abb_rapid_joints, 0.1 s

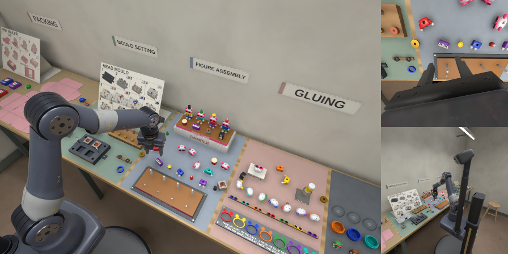R joints 16 36 86 0 58 -32, 500 -128 928, 0 0 -100, 28 -96 0, 54. Torso joints 491. Base. Camera 48 -525 1736, 61 29 -74, 43 -90 0
MoveAbsJ [16.2,36.3,86.2,-0.2,57.7,-32.0], vmax, fine, tool0;
g_MoveTo 53.7;
Set_torso [491.1];
Set_base [0.0,0.0,0.0];

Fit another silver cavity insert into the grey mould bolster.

MoveAbsJ [23.0,40.0,80.0,-0.2,60.2,-25.8], vmax, fine, tool0;
